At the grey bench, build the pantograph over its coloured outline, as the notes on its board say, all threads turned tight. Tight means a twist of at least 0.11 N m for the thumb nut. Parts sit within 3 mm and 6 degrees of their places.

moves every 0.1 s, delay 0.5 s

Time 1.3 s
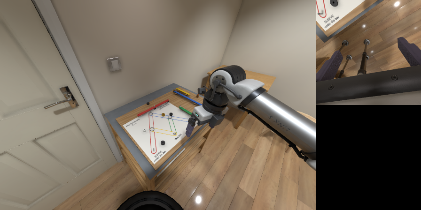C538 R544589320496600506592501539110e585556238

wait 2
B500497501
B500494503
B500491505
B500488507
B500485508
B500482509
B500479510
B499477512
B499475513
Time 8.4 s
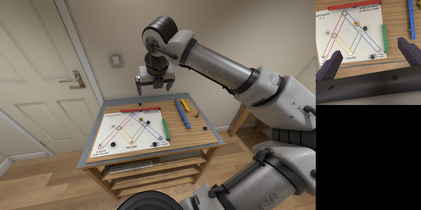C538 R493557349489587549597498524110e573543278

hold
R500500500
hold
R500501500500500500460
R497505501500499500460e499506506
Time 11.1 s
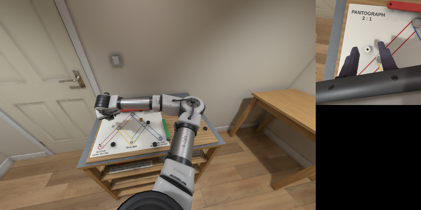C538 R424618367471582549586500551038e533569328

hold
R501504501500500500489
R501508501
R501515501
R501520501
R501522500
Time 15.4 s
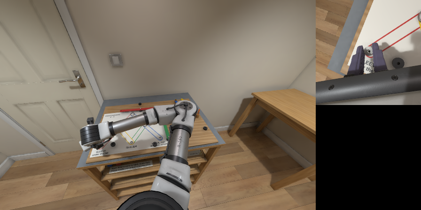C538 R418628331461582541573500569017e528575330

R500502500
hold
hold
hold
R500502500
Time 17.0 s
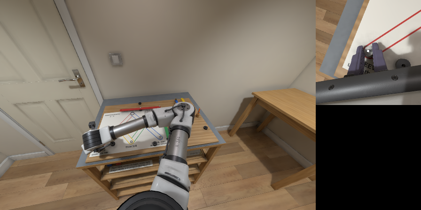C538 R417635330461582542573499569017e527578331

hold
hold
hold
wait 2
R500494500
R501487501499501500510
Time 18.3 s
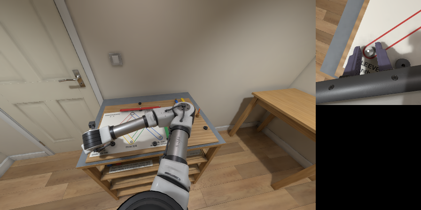C538 R417634331461582542573500569028e527577331

R523495542489535497500
R523495543490536497500
R522495543492536496500
R523496542495536495500
R523495542497536494500
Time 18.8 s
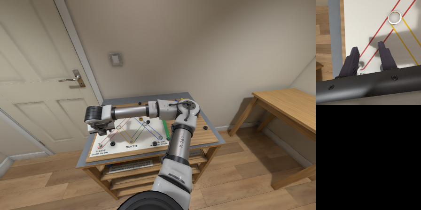C538 R425624346478591535594511532038e529574329

R523495543498536493500
R522495543500536492500
R522494542502536492500
R523495542504535491500e464491504
R523497542506534490500e458490503
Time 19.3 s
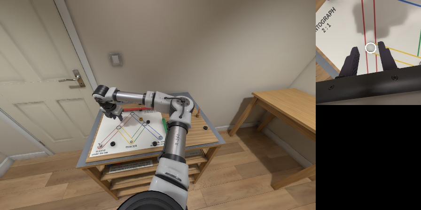C538 R437621369503597525594506466038e523570331

R521500539508531490500
R517505534508527491500
R511510523506517493500
R506512512503508496500
hold
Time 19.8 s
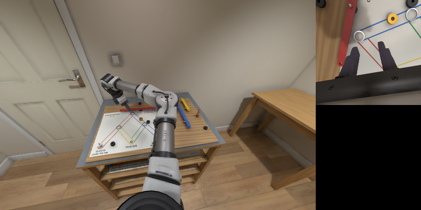C538 R449618392529595513553496415038e507566334

R501503501
R499501500
hold
R500501500500500500491
R499504500
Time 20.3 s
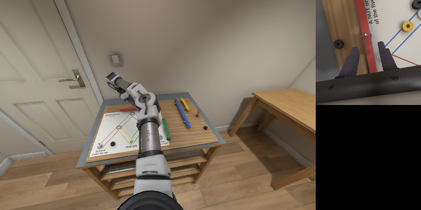C538 R456621406545589507514500401038e490569334

R499509500
R498516500
R498522500
R498522501
R499520501
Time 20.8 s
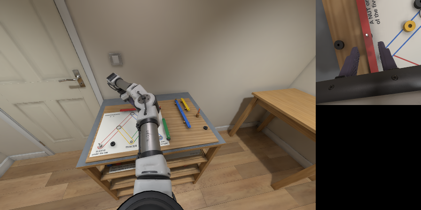C538 R456622406545589507514501401038e489569334

R499514500
R499509500
R500505500
R500502500
hold
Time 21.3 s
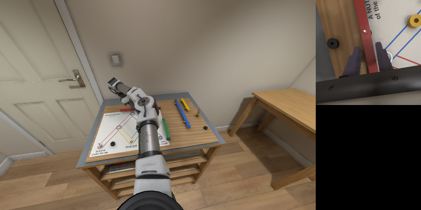C538 R456630407545589507514501401029e489574334

R500499500500500500483
hold
R500500500
hold
hold
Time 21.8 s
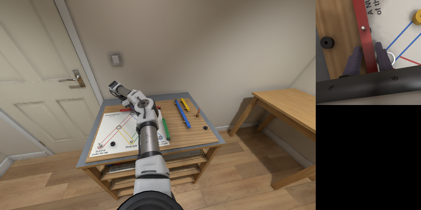C538 R455635407545589507514501401029e488576335

hold
hold
R500500500500500500492
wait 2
R500494499
R498488497500498501500
R493484486500492502500
R487484474499485503500
R482486463498479503500
R478490456498476503500
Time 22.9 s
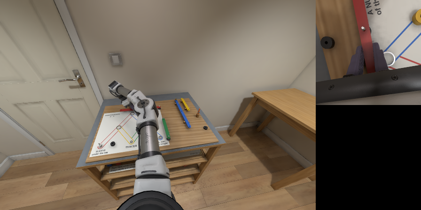C538 R455635407545589507514501401019e488576335

R477494452499474502500
R476495452499473501500
R476496452500473500500
R476497453501473500500
R477499455501474498500
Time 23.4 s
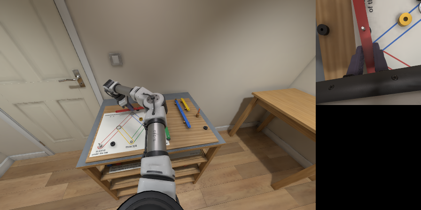C538 R450628397540590515533501406019e500569334

R478500459502476498500
R482504466502481498500
R488508475501487498500
R493510486500493499500
R497510495500497500500
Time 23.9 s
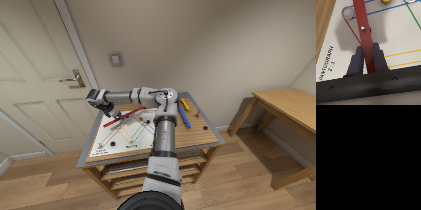C538 R438625372527590533574502432019e510562332

R499506499500499500500
R500502500
hold
hold
R500501500
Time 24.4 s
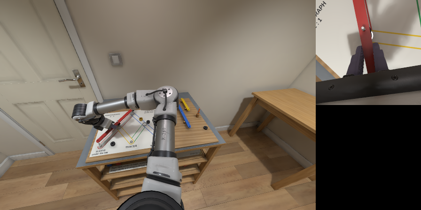C538 R431628356519588543591501458019e509560332

R499503500
R499505500
R499506500501500500500
R500506500
R500504500
R500502500
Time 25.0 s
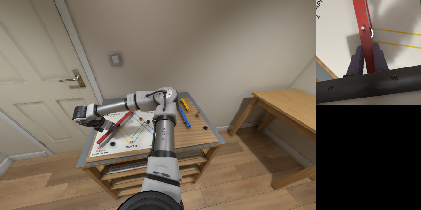C538 R430630356519588543591501458019e509561332

hold
hold
hold
R500501500
R500503500
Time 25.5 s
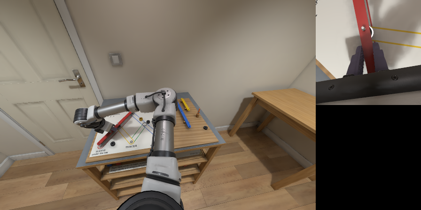C538 R430632356519588543591501458019e508563333

R500505500
R500505500
R500504500
R500504500
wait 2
R500502500
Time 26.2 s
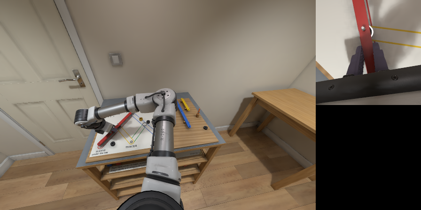C538 R430634356519588543591501458019e508563333

R500501501
hold
R499501501
R499501500
hold
R500501499
hold
R501501499
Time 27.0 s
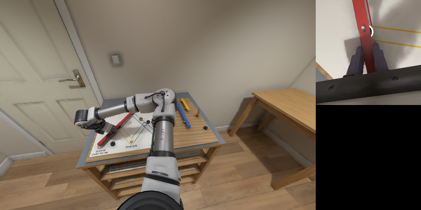C538 R430634356519588544591501458019e508563333

R501500500
R501500501
R500500501499500500500
R500501501
R499502500
hold
R500502500
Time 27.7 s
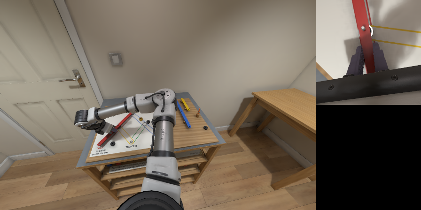C538 R430634356519588544591501458019e508564333

hold
hold
hold
R500501500500500500511
hold
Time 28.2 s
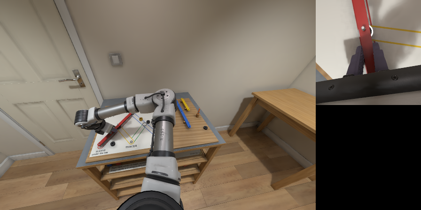C538 R430635356519588543591501458019e507564333

hold
hold
hold
hold
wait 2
R500494500
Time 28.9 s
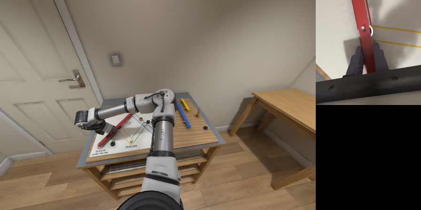C538 R430635356519588544591501458027e507564333

R501488500500500500508
R509480502499498500500
R521477503499496500500
R535478506499493500500
R546484507498490500500
R551489508497489500500
R552493508498489501500
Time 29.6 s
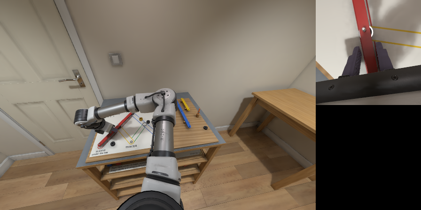C538 R430633356519588543591501458030e508563333

R552494508498489501500
R553494508498489500500
R553495507499489500500
R552495508499489500500
R552494508499489500500e543502459
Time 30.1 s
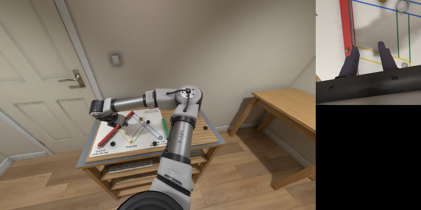C538 R449623359513589543596500472038e531556326

R552495508500489500500e540503457
R553497508500488500500
R552499508500488500500
R546502508500490500500
R538506506500492500500
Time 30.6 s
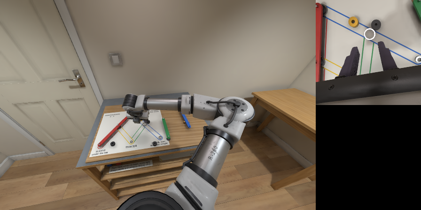C538 R477620364504590543600500492038e559557307

R524510504500495500500
R512510502500497500500
R504507501
hold
R500500500
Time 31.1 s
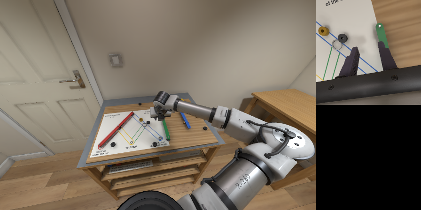C538 R504620368495590543599500512038e577563286

hold
R500500500500500500491
R500504500
R500508500
R499515500
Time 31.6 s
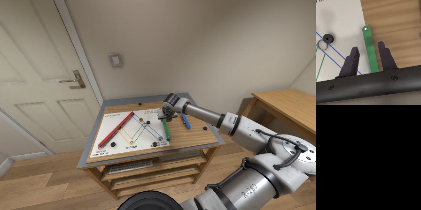C538 R511624369493590542598500517038e580566281

R499521500
R499522499
R500518500501500500500
R500513500
R500510500
R500505500
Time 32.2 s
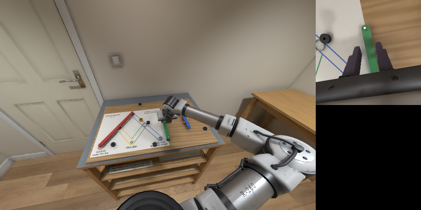C538 R511629370493590542598500517029e580568281

hold
hold
R500500500500500500483
hold
hold
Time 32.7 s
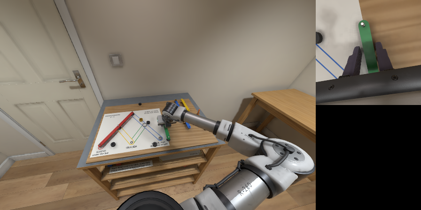C538 R511636369493590543598500517029e580573282

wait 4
R500500500500500500492
hold
hold
R500494500
R498488499499497499500
R494486496497490496500
R488489494495482494500
R484492493494476492500
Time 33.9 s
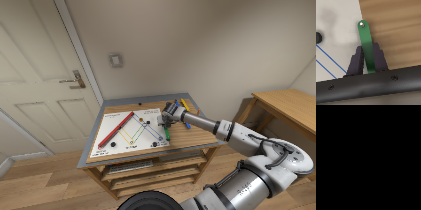C538 R511637370493590543598500517019e580573282

R482495492493472492500
R481497491492471492500
R481498491493470493500
R481499490493470495500
R481499490493470496500
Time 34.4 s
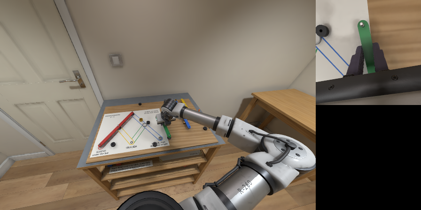C538 R508632368492592538595496531019e579568284

R481499491493469497500
R481499492494469497500
R481499491494470499500
R481499491494470500500
R481499491494469501500
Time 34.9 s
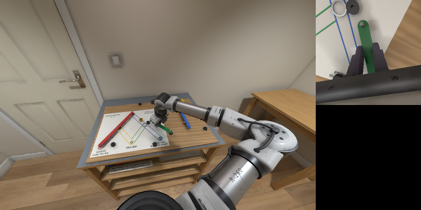C538 R498630363489597521565491575019e574565292

R481499491495469502500
R481499491495469503500
R481499491495469504500
R481499491495470506500
R481499491495470507500
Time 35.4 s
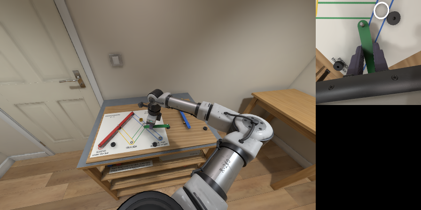C538 R488629358486599503515499599019e568567301

R481499491495470508500
R481500491495470508500
R481501491495472509500
R483503492496474510500
R486505494497479509500
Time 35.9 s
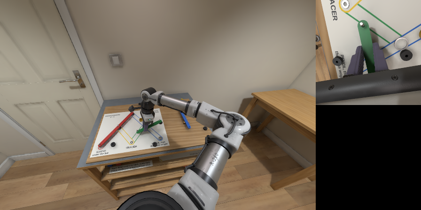C538 R478629353484598485459507591019e561572309

R489506495498484507500
R494508497499491504500
R497509498499496502500
R499506499
R500502500500499500500
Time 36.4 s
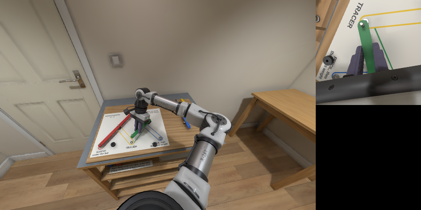C538 R469629349482593467418504557019e554581316

hold
hold
R500502500
R500504500
R500507500501500500500
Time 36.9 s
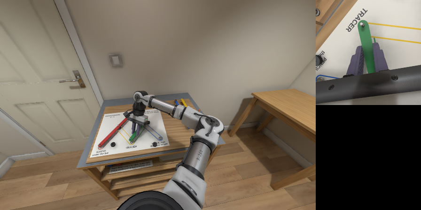C538 R465633347481590462410499543019e551586318

R500508501
R500507500
R500505500
hold
hold
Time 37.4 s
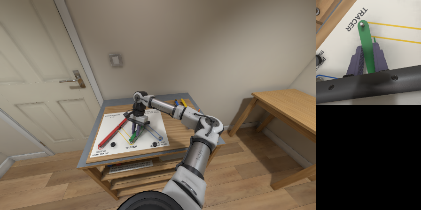C538 R465634347482591462409499543019e551586318

R500501500500500500511
hold
hold
hold
hold
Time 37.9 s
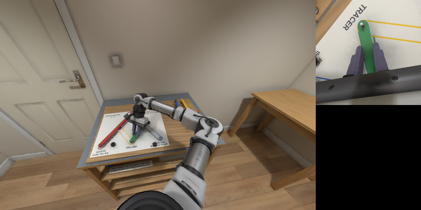C538 R465637347481591463409499542019e551587318

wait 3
R500494500
R501487501500501499508
R507479506501506497500
R515475514503511495500
R526478524505520493500
R535485532506528491500
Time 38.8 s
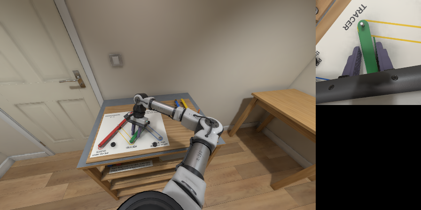C538 R465637347481591463409499542030e551587318

R541491537507532491500
R542494538507533491500
R542496538507534493500
R542497538508534495500
R543497538508535496500
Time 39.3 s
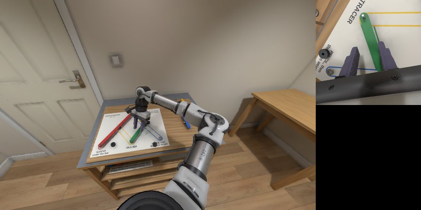C538 R471627353482593469418503557038e554580316

R543496538508535498500
R542496538509534500500
R542496538509534501500
R541496538509534503500
R542495538509534504500
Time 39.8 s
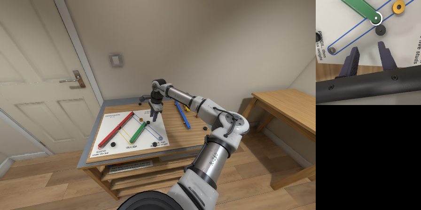C538 R493623373483598493466501594038e562571308

R542495538509534506500
R542495538509533508500
R542496538509532510500
R542496539510532511500
R541497539510532513500
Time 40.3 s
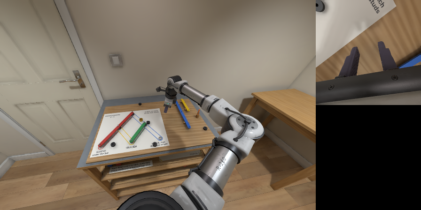C538 R515621393485597518529487595038e567569303

R540499537510530514500
R535505533509526513500
R529509527508521511500
R517512517505513508500
R507512508503506504500
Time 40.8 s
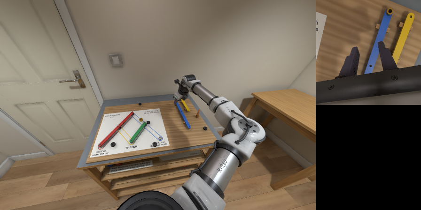C538 R537618414487590541579485559038e568572302

R501508503
hold
hold
hold
R499503500500500500491
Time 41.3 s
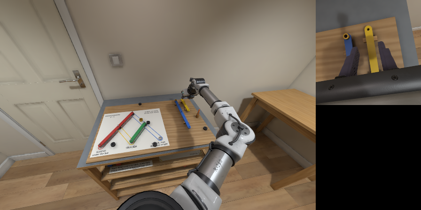C538 R554621429489581558598499519038e566579305

R499508500
R499516500
R499521500
R499522500
R499518500
R499513500
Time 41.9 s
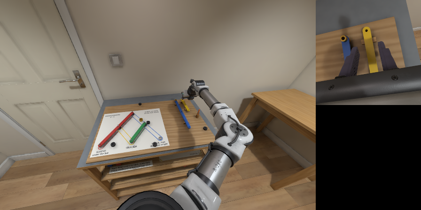C538 R555623430489580559598500518038e566580305

R500509500
R500505500
hold
hold
R500500500500500500483
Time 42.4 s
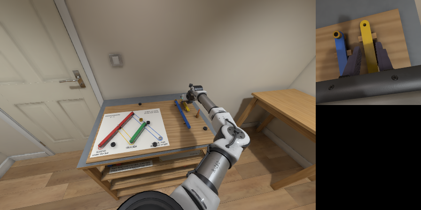C538 R554632430489580559598500518029e566585305

hold
hold
hold
hold
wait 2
R500500500500500500492
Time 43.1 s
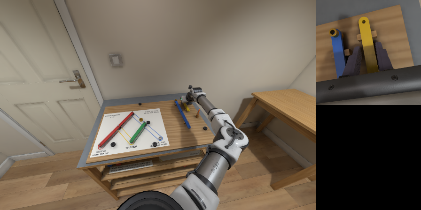C538 R554635430489580559598500518029e566586305

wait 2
R500494500
R498487498
R488481492499498500500
R476480484499496500500
R464484476499494500500
R456489471499493500500
R452494469499492500500
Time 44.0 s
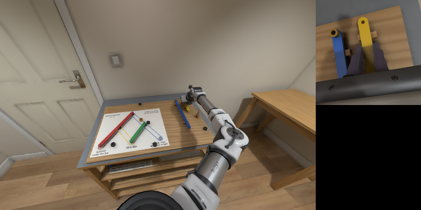C538 R554634430489580559598500518019e566586305

R451496468499492500500
R451498468499492500500
R451498468499492500500
R451498468499492500500e503497495
R451498468499492500500e501497498
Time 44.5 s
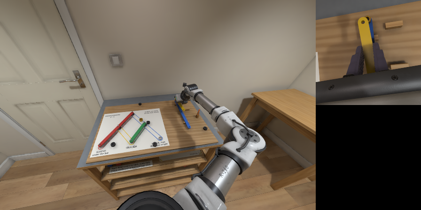C538 R538626419485581557596500526019e571580299

R451498468499492500500e499497501
R452498468499492501500
R452497469500492501500
R452497469500492501500
R451498468500492500500
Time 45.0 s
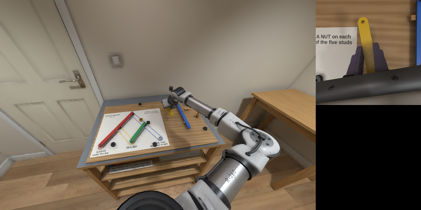C538 R512624401478582553592499540019e574576294

R451498468500492500500
R452498468500493501500
R452498468500493501500
R452498468500492501500
R452499469501492500500
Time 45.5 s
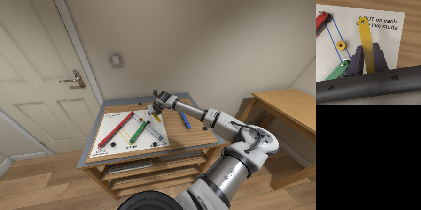C538 R487623384470582549585500552019e573574295

R454503470501492500500
R458507472501493501500
R468510478500495501500
R478513485500497501500
R489513492500498500500
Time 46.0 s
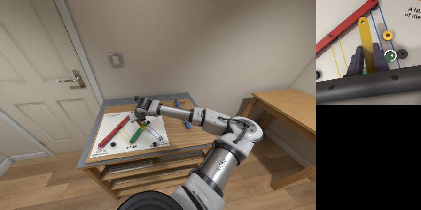C538 R461622367463581545577500564019e567572303

R496511497
R499506500
hold
R500500500
hold
